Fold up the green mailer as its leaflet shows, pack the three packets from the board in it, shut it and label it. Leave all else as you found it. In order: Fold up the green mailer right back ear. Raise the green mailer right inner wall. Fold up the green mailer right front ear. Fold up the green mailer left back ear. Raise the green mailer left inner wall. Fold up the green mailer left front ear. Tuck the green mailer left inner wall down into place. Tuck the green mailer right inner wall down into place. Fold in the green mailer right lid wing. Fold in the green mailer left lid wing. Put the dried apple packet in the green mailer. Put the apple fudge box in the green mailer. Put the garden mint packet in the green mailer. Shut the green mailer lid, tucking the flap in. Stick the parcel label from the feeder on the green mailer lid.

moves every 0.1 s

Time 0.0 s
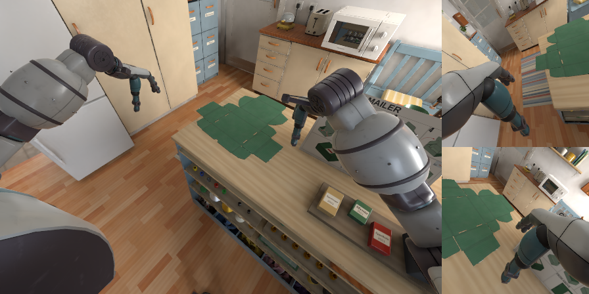C550 R570613368500600500533500595119t521486652i530630654m506630655e626611262 L422610410500600499467499406119t521513652i530370654m506370654e353586293 E520550

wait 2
B500502499
B499505497
B499509496
B499511495
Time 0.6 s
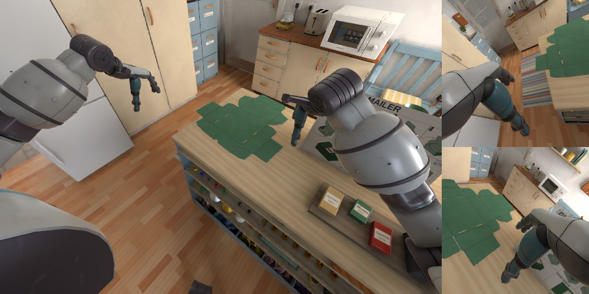C550 R570613368499600500533500595119t521486652i530630654m506630655e625611262 L421609410500600499467499406119t521513652i530370654m506370654e352586293 E520550

B499513494
B498516492
B498518491
B497521490
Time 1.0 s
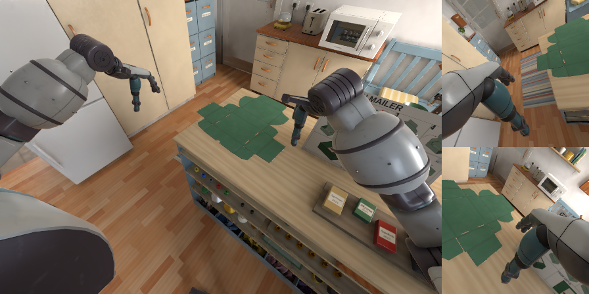C550 R570613368499600500533500595119t521486652i530630654m506630655e625611262 L422610409500600499467499406119t521513652i530370654m506370654e352586294 E520550

B497523489
B497525487
B497527486
B497530485
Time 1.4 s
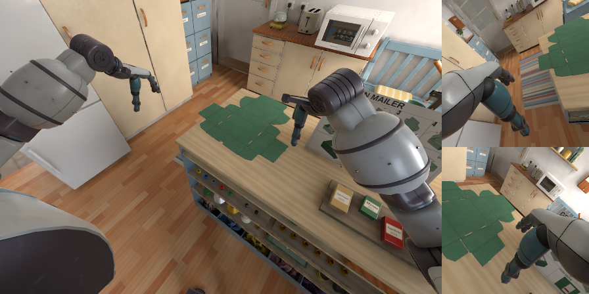C550 R570612368500600500533500595119t521486652i530630654m506630655e626611262 L422609410500600499467499406119t521513652i530370654m506370654e353586293 E520550

B497532485
B497533484
B496534483
B496536482
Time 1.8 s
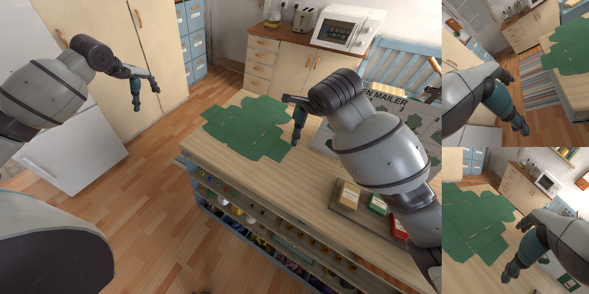C550 R570613368500600500533500595119t521486652i530630654m506630655e626611262 L422610409500600499467499406119t521513652i530370654m506370654e353586293 E520550

B496538481
B496539481
B496540480
B496541480
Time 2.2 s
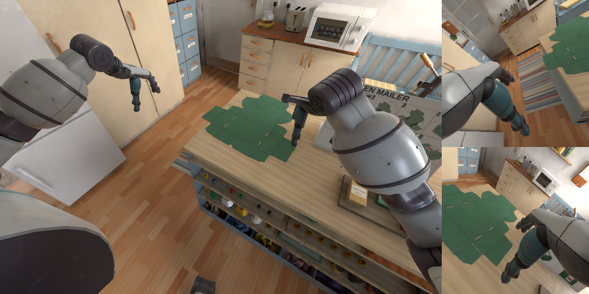C550 R570613368500600500533500595119t521486652i530630654m506630655e626611262 L422610410500600499467499406119t521513652i530370654m506370654e353586293 E520550

B496542479
B496542479
B495543479
B495543479
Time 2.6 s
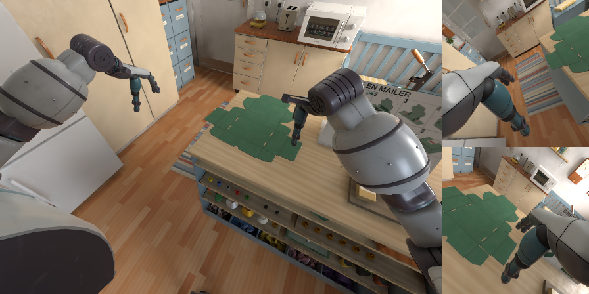C550 R570613368500600500533500595119t521486652i530630654m506630655e626611262 L422609409500600499467499406119t521513652i530370654m506370654e353586293 E520550

B495543479
B496543479
B496543479
B496542479
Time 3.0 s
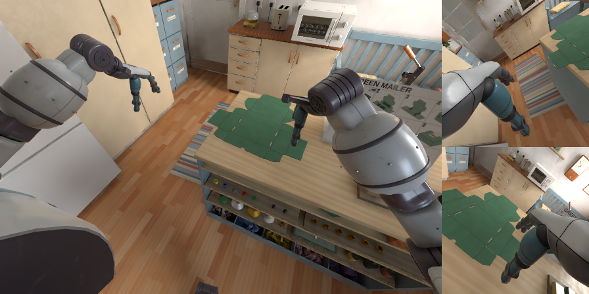C550 R570612368500600500533500595119t521486652i530630654m506630655e626611263 L422609410500600499467499406119t521513652i530370654m506370654e353586294 E520550

B496541479
B496541480
B496540481
B496539481
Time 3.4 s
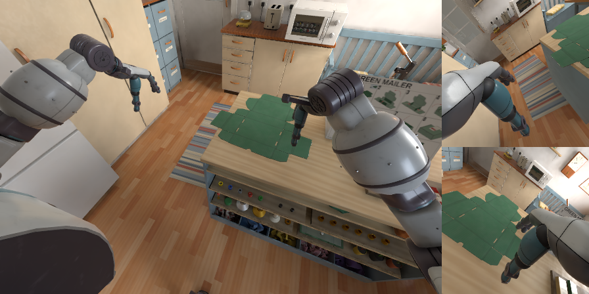C550 R570612368500600500533500595119t521486652i530630654m506630655e626611262 L422609410500600499467499406119t521513652i530370654m506370654e353586293 E520550

B496537481
B496536482
B496534483
B496533484
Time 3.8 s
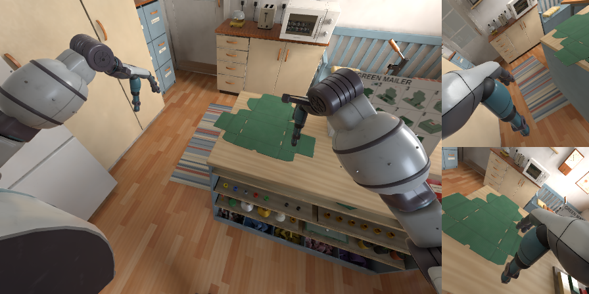C550 R570613368500600500533500595119t521486652i530630654m506630655e626611262 L422610409500600499467499406119t521513652i530370654m506370654e353586293 E520550

B497531485
B497529486
B497527487
B497525488
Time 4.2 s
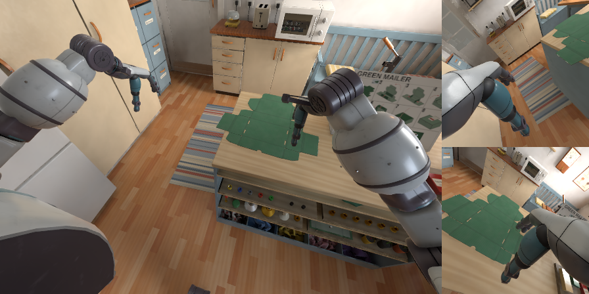C550 R570612368500600500533500595119t521486652i530630654m506630655e625611262 L422610409500600499467499406119t521513652i530370654m506370654e352586294 E520550

B498522489
B498520490
B498517491
B498515492
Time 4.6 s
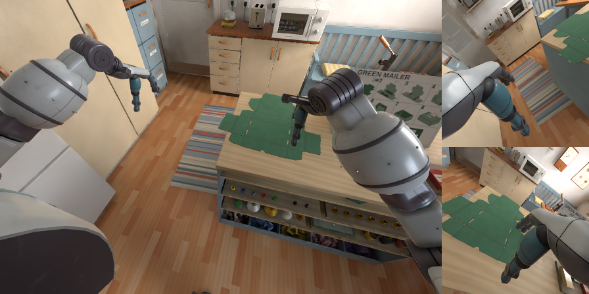C550 R570612368500600500533500595119t521486652i530630654m506630655e625611262 L422610410500600499467499406119t521513652i530370654m506370654e352586294 E520550

B498513494
B499510495
B499507496
B500504498
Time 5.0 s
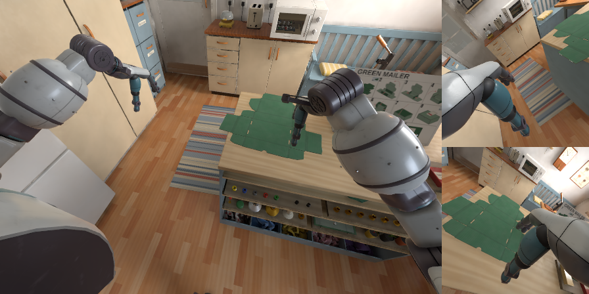C550 R570612368500600500533500595119t521486652i530630654m506630655e626611262 L422610410500600499467499406119t521513652i530370654m506370654e353586293 E520550

hold
hold
hold
hold
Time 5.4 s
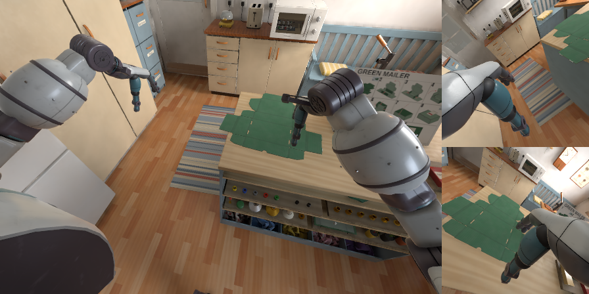C550 R570613368500600500533500595119t521486652i530630654m506630655e626611262 L422610409500600499467499406119t521513652i530370654m506370654e353586293 E520550

hold
R500501500 L500502500
R500510500499500500500e493516500 L500510500499500500500e498503500
R500522499e486536502 L500521499e496508501
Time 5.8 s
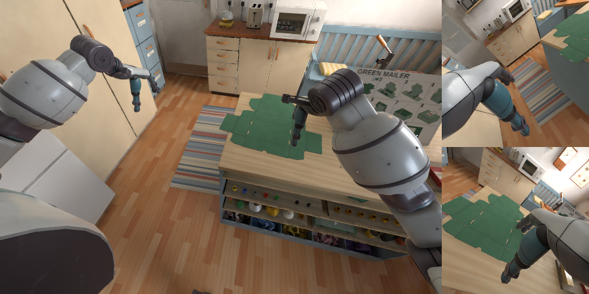C550 R570613367500600500533500594119t521486652i530630654m506630655e625612262 L422610409500600499467499406119t521513652i530370654m506370654e353586293 E520550

R498533499498500501500e482551504 L500531499498500501500e494514501
R499531500e482552505 L500530500e494516501
R499524501e483546507 L499524501e494515501
R500521500e486541507 L500520500e495516500
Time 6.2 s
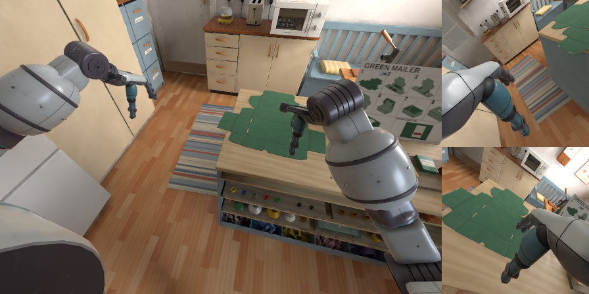C550 R567616359498600498533502594119t521486652i530630654m506630655e615622255 L419612401499600497467497406119t521513652i530370654m506370654e348582285 E520550

R500517500e488536509 L500516500501500499500e495515501
R500514500501500499500e486535509 L500515501e495514501
R500512501501500499500e484535511 L500513501e495513501
Re483529513 L500505501501500500500e496509502
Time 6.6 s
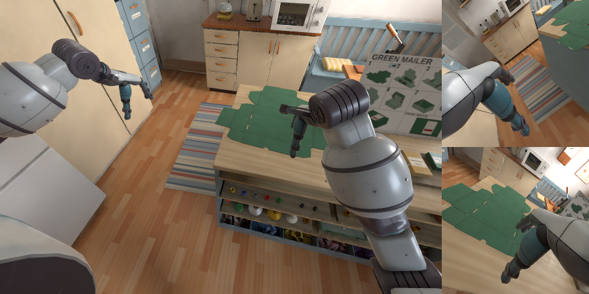C550 R565611354499600499533501594119t521486652i530630654m506630655e608626253 L417608396500600498467498406119t521513652i530370654m506370654e344577281 E520550

R500499501501500499500 L500498501e497503501
Re494504504 Le499499500
hold
R500502500 L501503499500500500500
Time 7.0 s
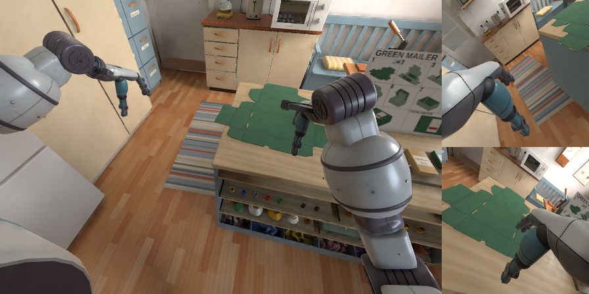C550 R565607353499600500533500594119t521486652i530630654m506630655e604627255 L416604395500600499467499406119t521513652i530370654m506370654e343574280 E520550

hold
E492497
E468490
L500500500 E435479
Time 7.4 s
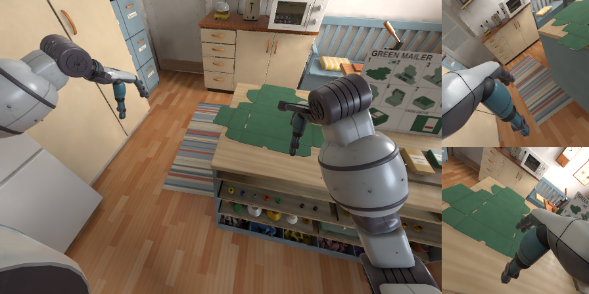C550 R564607354500600500532500595119t521486652i530630654m506630655e604627256 L415605394500600499469499405119t521513652i530370654m506370654e342574278 E519550

E403469
E384463
E384464
E403470
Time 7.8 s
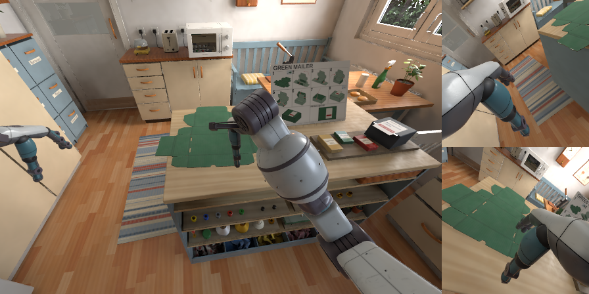C543 R513610366500600500494500600119t521486652i530630654m506630655e587629290 L360607349500600499506499400119t521513652i530370654m506370654e336577214 E497543

E437481
hold
hold
hold
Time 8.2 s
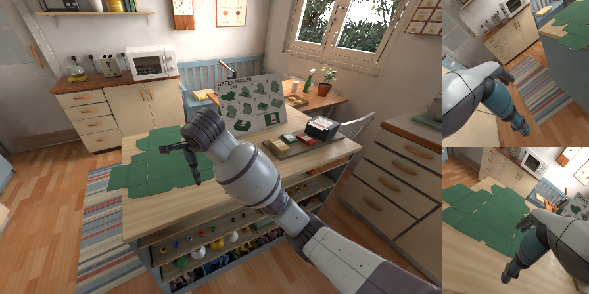C538 R475612363500600500467500594119t521486652i530630654m506630655e567631310 L333609304500600499533499406119t521513652i530370654m506370654e346579168 E481538

hold
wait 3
Rt500496499i500506498m500502499
Rt500486493i500515492m500511494
Rt500478486i500522485m500515489
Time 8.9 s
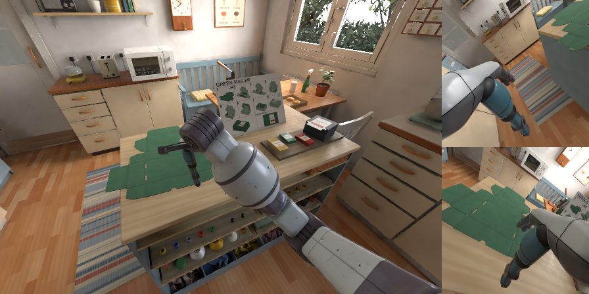C538 R475612363500600500467500594119t521477648i530638650m506637651e566631310 L333609303500600499533499406119t521513652i530370654m506370654e347579167 E481538

Rt500476483i500525480m500524482
Rt504483485i500517484m500516486
Rt501491491i500509490m500512490
Rt498496496i500503496m500506494
